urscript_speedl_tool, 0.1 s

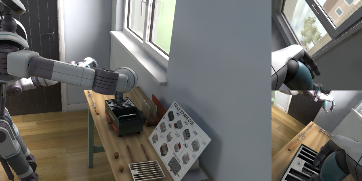R -52 905 1713, -1 100 0, -34 0 94, 26, tips 22 34 154, 30 80 155, 6 81 154. L -291 870 2216, 39 69 61, -36 73 -59, 24, tips 22 -36 153, 30 -80 155, 6 -81 155. Base. Camera 1053, 3 43 90, 100 -7 0

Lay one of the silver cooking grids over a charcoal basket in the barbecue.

speedl(in_tool([0.001, 0.004, -0.040, 0.00, 0.00, 0.00]), a=5) # right
rq_move(198) # right
set_thumb([0.000, 0.000, 0.000]) # right
set_index([0.000, 0.014, 0.000]) # right
set_middle([0.000, 0.000, 0.000]) # right
speedl(in_tool([0.000, 0.000, 0.000, 0.00, 0.00, 0.00]), a=5) # left
rq_move(202) # left
set_thumb([0.000, 0.000, 0.000]) # left
set_index([0.000, 0.000, 0.000]) # left
set_middle([0.000, 0.000, 0.000]) # left
set_base([0.000, 0.000, 0.00])
